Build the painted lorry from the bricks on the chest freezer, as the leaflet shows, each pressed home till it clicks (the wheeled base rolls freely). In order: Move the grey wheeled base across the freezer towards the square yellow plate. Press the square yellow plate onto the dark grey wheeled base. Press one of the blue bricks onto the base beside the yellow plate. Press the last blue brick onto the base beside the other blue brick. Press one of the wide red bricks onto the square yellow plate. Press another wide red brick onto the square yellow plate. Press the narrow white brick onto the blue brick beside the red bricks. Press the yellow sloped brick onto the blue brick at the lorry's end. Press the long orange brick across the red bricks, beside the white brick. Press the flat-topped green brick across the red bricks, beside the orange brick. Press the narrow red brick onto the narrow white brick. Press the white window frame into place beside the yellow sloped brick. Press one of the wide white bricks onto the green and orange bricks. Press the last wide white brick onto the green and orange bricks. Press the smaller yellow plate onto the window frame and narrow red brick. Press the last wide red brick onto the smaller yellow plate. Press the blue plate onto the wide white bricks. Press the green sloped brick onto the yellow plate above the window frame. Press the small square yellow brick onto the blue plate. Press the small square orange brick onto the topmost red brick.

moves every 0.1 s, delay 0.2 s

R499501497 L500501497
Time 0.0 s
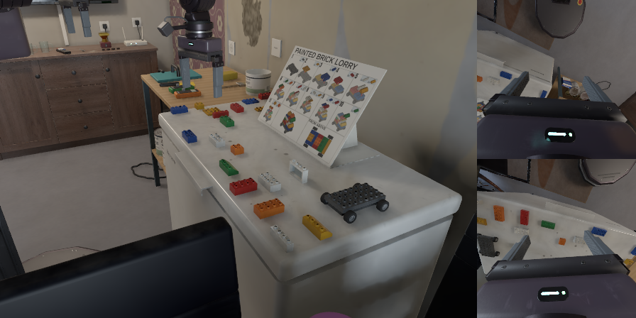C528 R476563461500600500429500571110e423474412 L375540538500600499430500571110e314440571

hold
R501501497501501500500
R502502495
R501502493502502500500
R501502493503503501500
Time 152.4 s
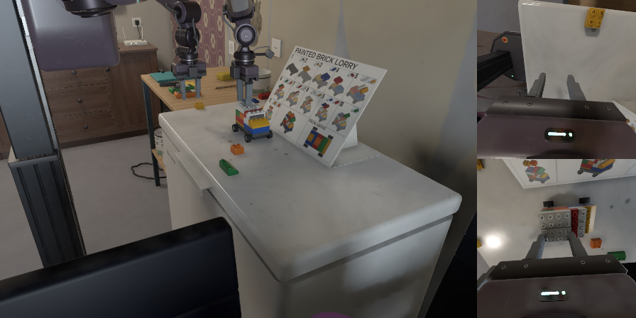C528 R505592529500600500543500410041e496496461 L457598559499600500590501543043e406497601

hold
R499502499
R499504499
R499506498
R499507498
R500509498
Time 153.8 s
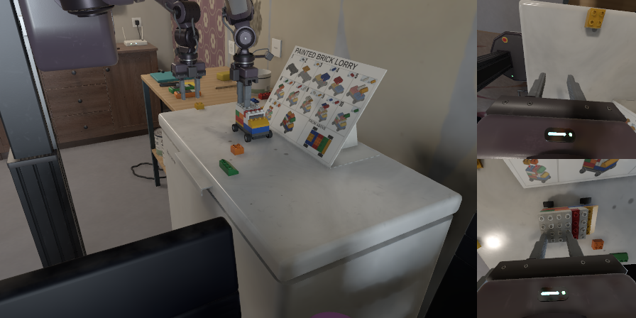C528 R505594530500600500543500410038e495498462 L457598559500600500590500543043e407497601

R501510496
R501505496
R500501497
R500498498
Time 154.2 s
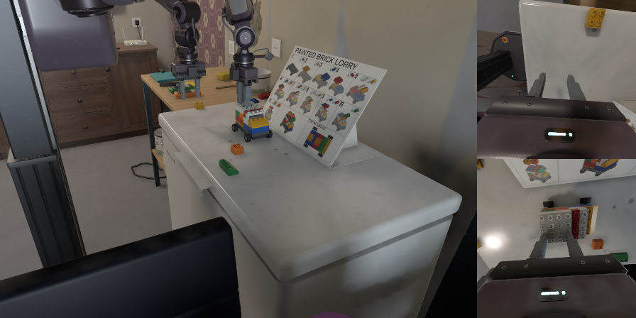C528 R505594530500600500543500410038e495498462 L457598559500600500590500543043e407497601

R500496498
R498495498
R498497498
hold
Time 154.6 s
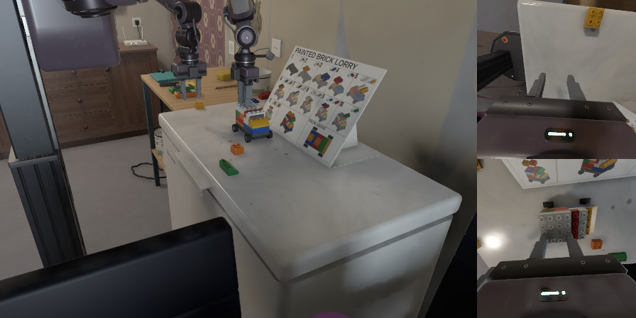C528 R506594529500600500543500409038e496497461 L457598559499600500590501543043e406497601

hold
hold
hold
R499498498 L498502501500499500500
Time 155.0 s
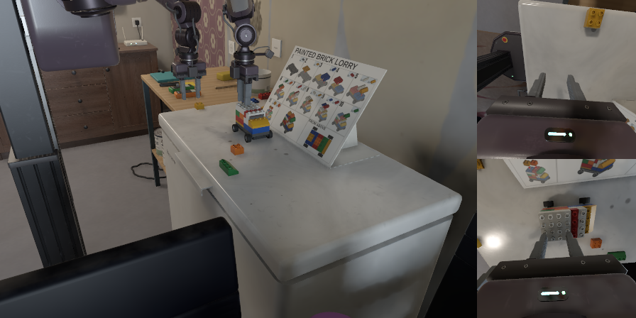C528 R505592529500600500543500409038e496496461 L457598559500600500590501543043e406497601

R499494496 L497503505500498500533
R498490490500502500500e502490492 L496506516500495500500
R496489480500504500500e505488483 L494509528500492500500
R494493465500508500500 L491511542500489499500
